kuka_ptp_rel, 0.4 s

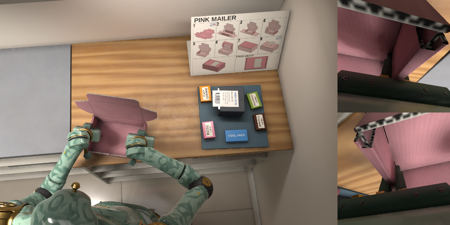R joints 50 30 -66 116 65 -116 108, 471 -114 888, 46 -2 -89, 1 100 -2, 9. L joints 19 3 -26 114 37 -121 66, 476 116 869, 47 -1 -88, 1 100 -1, 9. Torso joints 341. Base. Camera 132 -261 2306, 31 4 -95, 14 -99 1

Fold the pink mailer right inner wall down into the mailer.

R: PTP_REL {A1 -0.80, A2 -0.02, A3 -0.36, A4 -0.85, A5 -1.79, A6 1.87, A7 -1.00}
R: GRIP(8.3)
L: GRIP(0.0)
